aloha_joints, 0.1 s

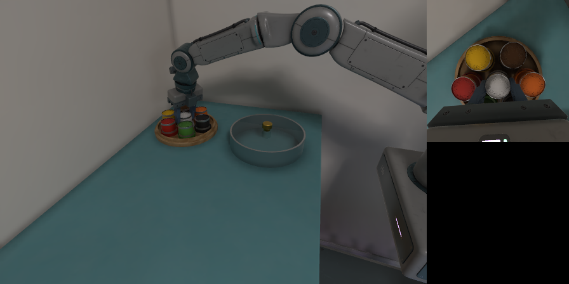R joints 6 61 5 49 -13 59 31, 797 -79 909, 21 -12 -97, -49 -87 0, 49. Torso joints 500. Base. Camera 401 565 1294, 34 -76 -55, -92 -38 -5
[0.113, 1.057, 0.095, 0.850, -0.222, 1.026, 0.534, 0.44, 0.500, 0.000, 0.000, 0.000]

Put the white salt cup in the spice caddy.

[0.114, 1.056, 0.095, 0.855, -0.222, 1.022, 0.534, 0.58, 0.500, 0.000, 0.000, 0.000]
